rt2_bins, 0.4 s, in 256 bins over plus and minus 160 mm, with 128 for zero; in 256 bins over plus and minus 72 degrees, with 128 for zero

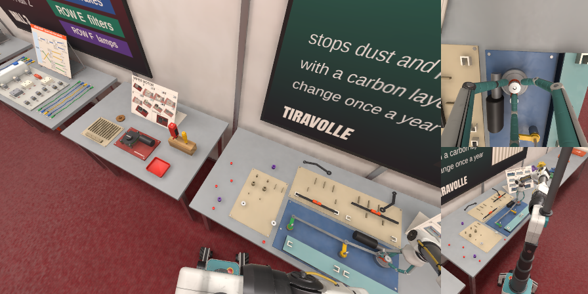R 232 -808 56, -1 0 -100, -66 75 1, 33, tips 0 -23 199, 20 12 200, -20 11 200. Base. Camera 44 -5 1179, 55 8 -83, 13 -99 -1

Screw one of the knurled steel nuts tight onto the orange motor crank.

0 128 128 128 128 128 128 221 128 131 128 124 126 128 132 127 128 128 128 128
